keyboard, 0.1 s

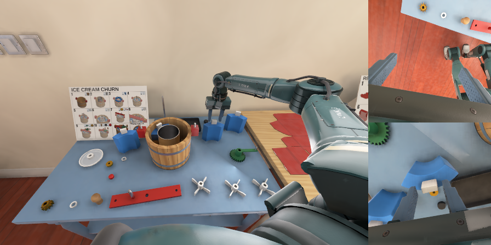R 161 417 547, 0 100 0, -100 0 -1, 45. L -451 231 93, 0 100 -1, 99 1 11, 110. Base. Head -26 39. Camera 561, 0 63 78, 100 0 0

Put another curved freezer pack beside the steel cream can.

R> f3 x28
